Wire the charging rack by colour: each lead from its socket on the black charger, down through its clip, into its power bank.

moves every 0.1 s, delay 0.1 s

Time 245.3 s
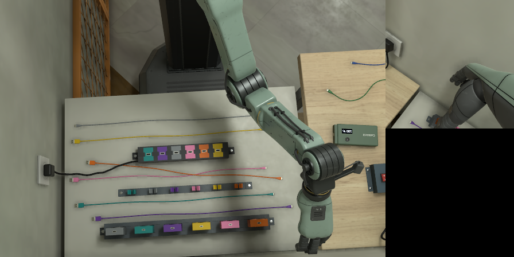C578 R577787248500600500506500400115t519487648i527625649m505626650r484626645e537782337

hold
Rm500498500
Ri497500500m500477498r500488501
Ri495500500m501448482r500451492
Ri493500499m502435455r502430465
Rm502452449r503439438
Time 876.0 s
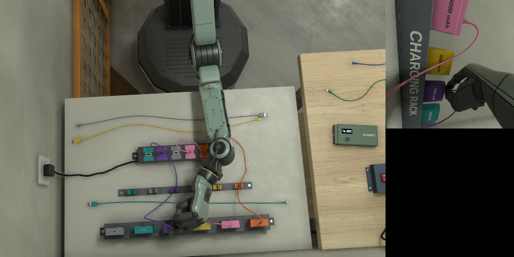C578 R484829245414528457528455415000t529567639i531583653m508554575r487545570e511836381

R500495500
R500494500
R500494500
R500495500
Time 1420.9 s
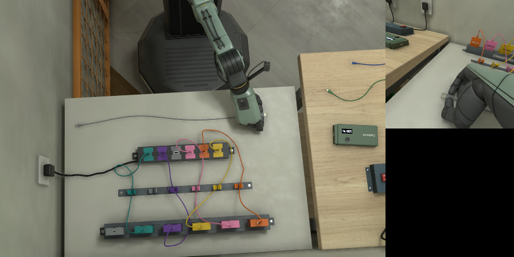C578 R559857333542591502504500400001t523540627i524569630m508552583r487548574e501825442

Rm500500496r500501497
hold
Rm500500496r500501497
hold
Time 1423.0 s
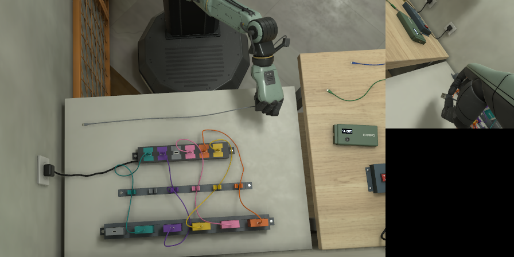C578 R557831335472584453541467415002t523540628i524568631m508554576r486551567e499825440

R499468504480496529500t501510496i502491495
R499463506480496529500
R500456510479498527500
R500450513478500524500
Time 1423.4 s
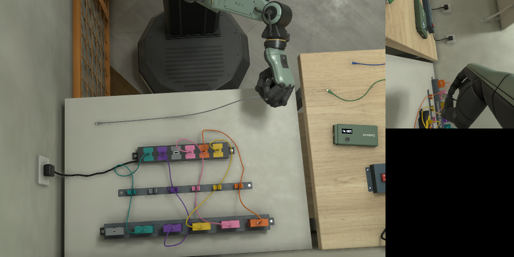C578 R556811338446547430560463429002t523540629i525568631m508554576r486551567e498825439

R501444514479501519500
R500439515480501513500
R500435514481501506500
R500434513482502500500
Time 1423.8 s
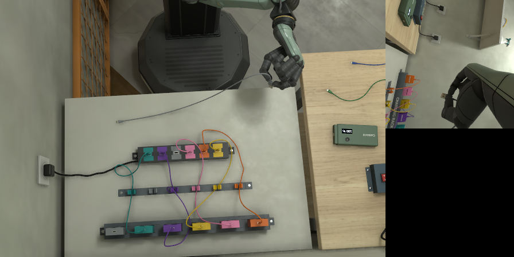C578 R556786344440519422565456439002t523540629i525568631m508554576r486551567e499825438

R501434513483502496500
R501433514484502494500
R500432515484504493500
R499433515484505493500
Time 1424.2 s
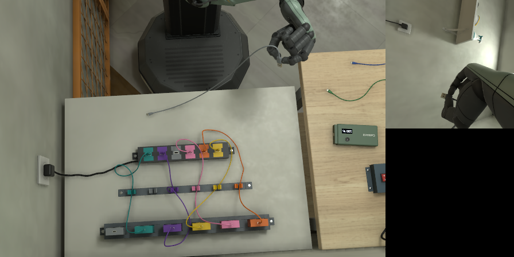C578 R556756350437504422559437449002t523540629i525568631m508554576r486551567e511825433

R499433513483506493500
R500433511483507493500
R500435513483508494500
R500440517483508495500
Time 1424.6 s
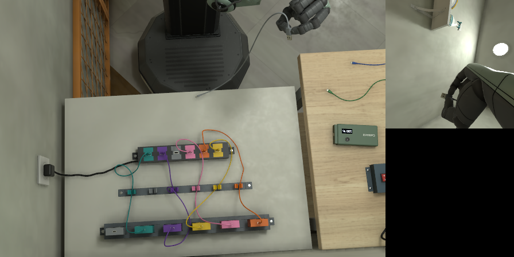C578 R555726357430493429547421461002t523540629i525568631m508554576r486551567e532821427

R500460520487507499500
R500485519492504503500
R500514512500502509500
R500538505507500514500
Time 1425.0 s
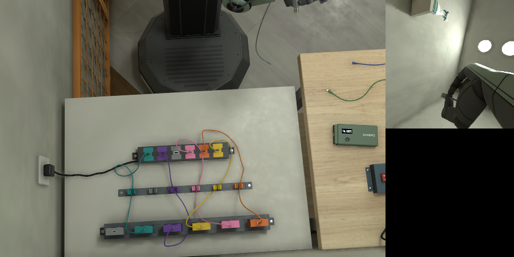C578 R556720365426482435550421465002t523540629i525568631m508554576r486551567e534821428

R501551501510499516500t501508497i501492496
R502554499512499516500t501507497
R500554497514499516500t500508497i501491496
R496553496515501515500t500509496i502490495
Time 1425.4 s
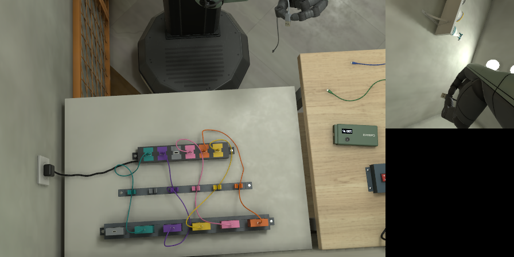C578 R556741365432476430567441455002t523540629i524568631m508554576r486551567e510825435

R487550493517504513500
R479548490520507512500t500510496
R472547488523511510500
R469547488525515509500
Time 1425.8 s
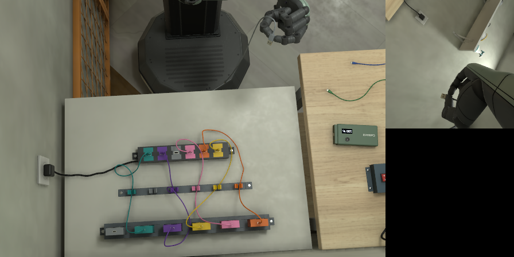C578 R545766360427485433568475431001t522540629i525568632m508554576r486551567e497825437

R468547487526516509500
R467546485527515508500
R464542482527513507500
R462538480527510506500
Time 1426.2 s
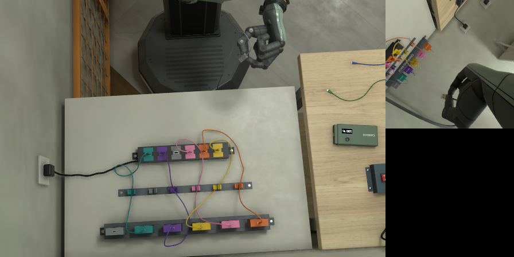C578 R532784355416496445554509416001t522540629i525568632m508554576r486551567e497825439

R462533480525507504500
R464528480523506504500
R467525479521504503500
R469522478519501501500
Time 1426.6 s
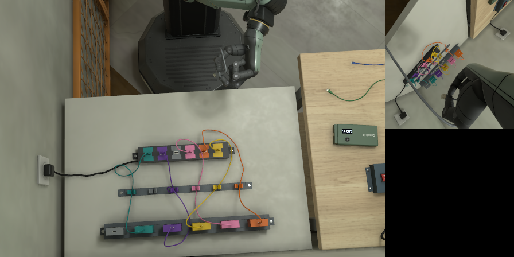C578 R515799346411508455544543421001t522540629i525568632m508554576r486551567e499825440

R469520478518500500500
R471518479515498498500
R475516480512494496500
R476515481510493494500
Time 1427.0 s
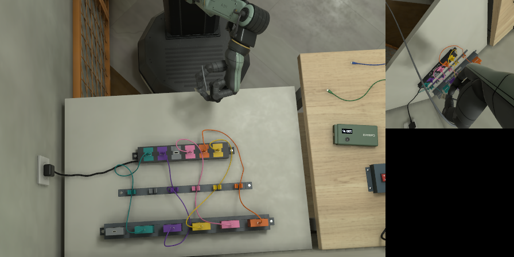C578 R501809336414522454549560437001t522540629i525568632m508554576r486551567e502826439

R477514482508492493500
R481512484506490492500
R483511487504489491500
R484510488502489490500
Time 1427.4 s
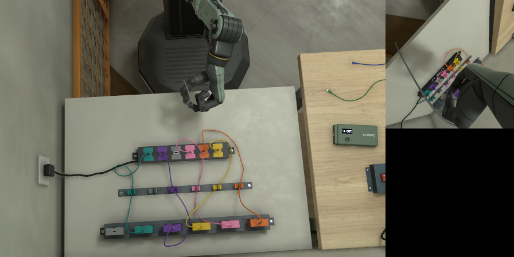C578 R494815330423535446563559449001t522540629i525568632m508554576r486551567e503826439

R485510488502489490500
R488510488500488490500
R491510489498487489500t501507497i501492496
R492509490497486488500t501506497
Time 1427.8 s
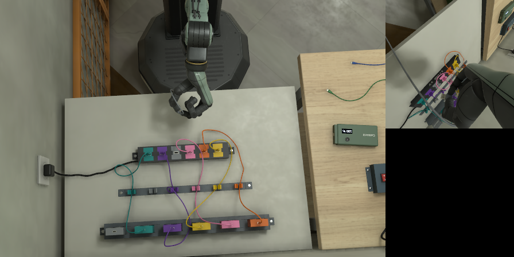C578 R489820324444547432581546464001t522540629i525568632m508554576r486551567e504825440

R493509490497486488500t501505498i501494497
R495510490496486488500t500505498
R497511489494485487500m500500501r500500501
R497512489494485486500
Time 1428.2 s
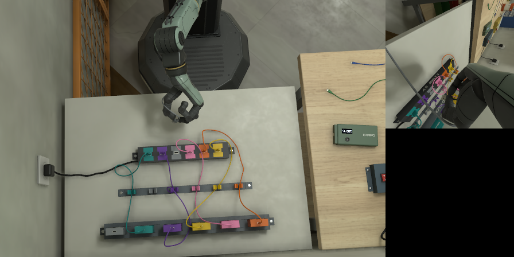C578 R488825319470549418595527482002t522540629i525568632m508554576r486551568e504826439

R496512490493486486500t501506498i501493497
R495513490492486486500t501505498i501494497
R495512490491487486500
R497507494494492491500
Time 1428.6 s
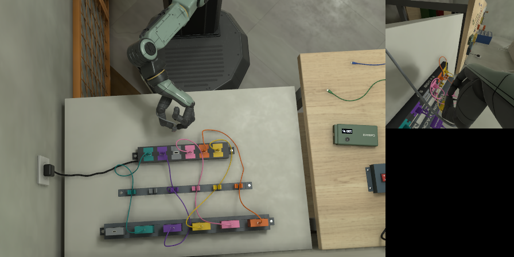C578 R487830315495543410600507498002t522540629i525568632m508554577r486551568e502826434

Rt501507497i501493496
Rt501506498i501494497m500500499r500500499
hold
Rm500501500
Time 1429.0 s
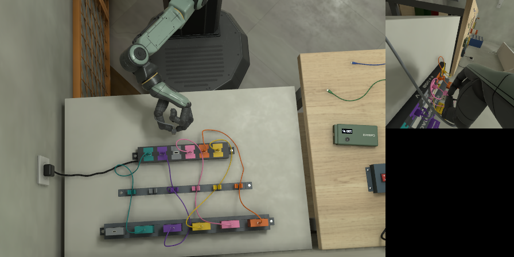C578 R487830314498542409600505500002t522540630i525568632m508554576r486551567e501826433

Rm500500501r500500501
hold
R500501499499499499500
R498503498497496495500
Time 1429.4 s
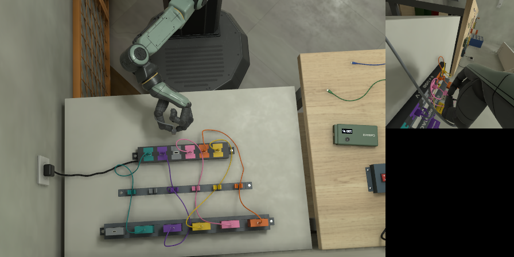C578 R487830314499541409600504500002t522540630i525568632m508554577r486551568e501826433

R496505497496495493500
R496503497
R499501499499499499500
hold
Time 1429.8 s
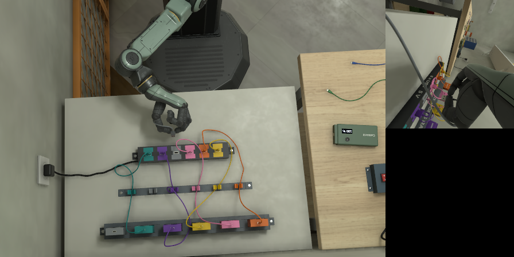C578 R486832313506537407600498505002t522540630i525568632m508554577r486551569e500825431

hold
hold
hold
hold
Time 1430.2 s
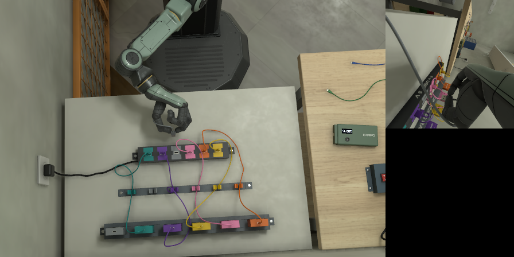C578 R486832313506537407600498505002t522540630i525568632m508554577r486551569e500825431

hold
hold
hold
hold
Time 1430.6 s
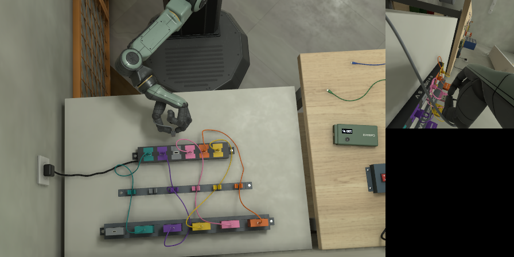C578 R486832313506537407600498505002t522540630i525568632m508554577r486551569e500825431

hold
hold
hold
hold
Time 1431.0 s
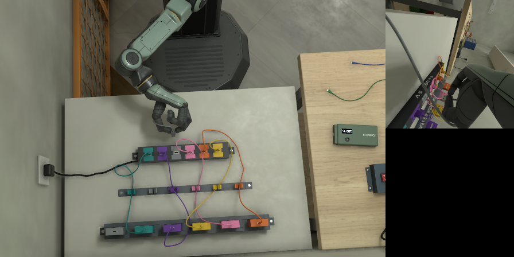C578 R486832313506537407600498505002t522540630i525568632m508554577r486551569e500825431

hold
hold
hold
hold
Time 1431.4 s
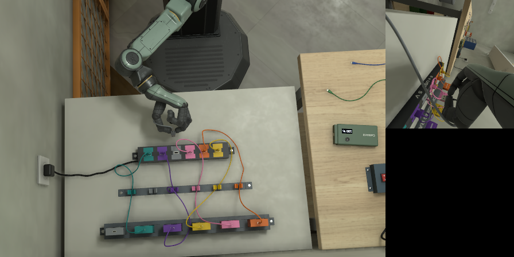C578 R486832313506537407600498505002t522540630i525568632m508554577r486551569e500825431

hold
hold
hold
hold
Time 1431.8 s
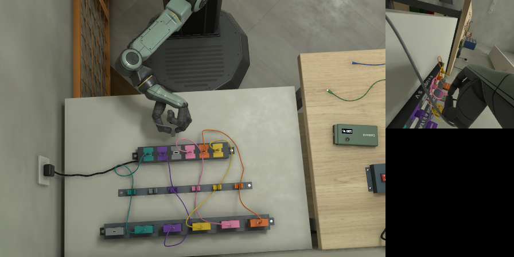C578 R486832313506537407600498505002t522540630i525568632m508554577r486551569e500825431

hold
hold
hold
hold
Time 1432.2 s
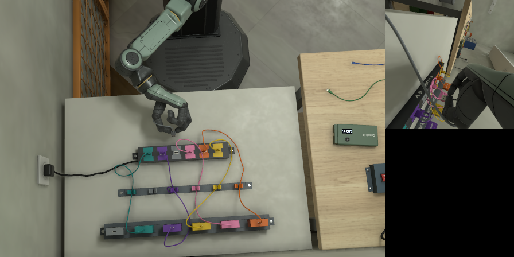C578 R486832313506537407600498505002t522540630i525568632m508554577r486551569e500825431

hold
hold
hold
hold
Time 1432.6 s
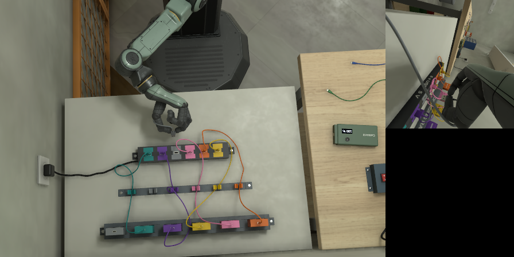C578 R486832313506537407600498505002t522540630i525568632m508554577r486551569e500825431

hold
hold
hold
hold
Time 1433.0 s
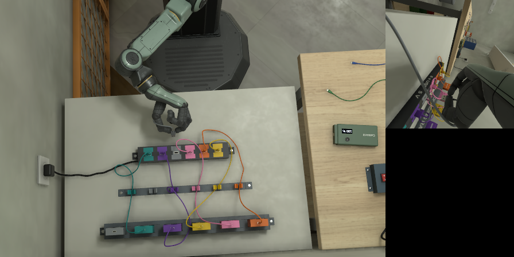C578 R486832313506537407600498505002t522540630i525568632m508554577r486551569e500825431

hold
hold
R497502497505501500500
R492504493510502500500
R488507489515503499500
